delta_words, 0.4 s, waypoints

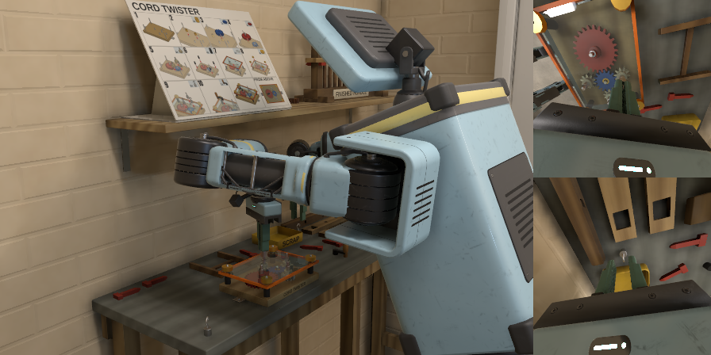R 96 474 1662, 0 100 0, 78 0 -63, 23. L -13 451 1306, 0 100 0, -45 0 90, 3. Base. Camera 540, 0 21 98, 100 1 0

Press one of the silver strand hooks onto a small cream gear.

R right 0 L down 8 close 3 B500500500
